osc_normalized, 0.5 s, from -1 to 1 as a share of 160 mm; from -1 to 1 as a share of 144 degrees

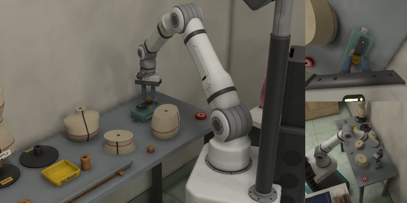R 495 -382 84, 0 1 -100, 100 2 0, 28. Base. Camera -137 1316 984, 30 -84 -45, -94 -33 -2

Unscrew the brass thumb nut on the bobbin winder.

[-0.002, 0.000, -0.001, 0.002, 0.000, 0.350, 1.00, 0.000, 0.000, 0.000]
